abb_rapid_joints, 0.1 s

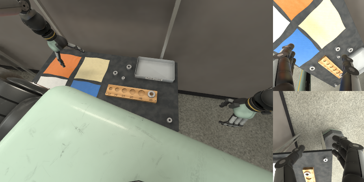R joints 115 67 -129 121 -72 1 -54, 416 -361 194, -1 0 -100, -97 -24 1, 77, tips 0 -48 145, 23 46 147, 0 47 147, -23 46 147. L joints 7 108 -26 98 -62 20 -115, 395 597 251, 12 -10 -99, 83 -54 15, 126, tips 0 76 145, 23 -74 147, 0 -74 147, -23 -74 147. Torso joints 880. Base. Camera 111 25 736, 41 17 -90, 39 -92 0
T_ROB_R: MoveAbsJ [114.8,67.3,-128.7,120.7,-71.8,0.5,-53.6], vmax, fine, tool0;
T_ROB_R: g_MoveTo 76.8;
T_ROB_R: Set_thumb [0.0,-47.9,144.7];
T_ROB_R: Set_index [23.0,46.4,146.8];
T_ROB_R: Set_middle [0.0,46.6,146.5];
T_ROB_R: Set_ring [-23.0,45.9,146.6];
T_ROB_L: MoveAbsJ [7.5,108.0,-25.7,98.1,-62.2,19.9,-115.0], vmax, fine, tool0;
T_ROB_L: g_MoveTo 126.1;
T_ROB_L: Set_thumb [0.0,75.8,144.9];
T_ROB_L: Set_index [23.0,-74.1,146.5];
T_ROB_L: Set_middle [0.0,-74.1,146.5];
T_ROB_L: Set_ring [-23.0,-74.1,146.5];
Set_torso [879.9];
Set_base [0.0,0.0,0.0];

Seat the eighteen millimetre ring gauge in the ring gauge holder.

T_ROB_R: MoveAbsJ [114.6,67.2,-128.8,120.7,-71.7,0.5,-53.5], vmax, fine, tool0;
T_ROB_R: g_MoveTo 76.7;
T_ROB_R: Set_thumb [0.0,-47.5,144.8];
T_ROB_R: Set_index [23.0,46.9,146.9];
T_ROB_R: Set_middle [0.0,46.2,146.5];
T_ROB_R: Set_ring [-23.0,46.3,146.6];
T_ROB_L: MoveAbsJ [15.7,102.1,-33.9,96.9,-63.6,17.1,-107.1], vmax, fine, tool0;
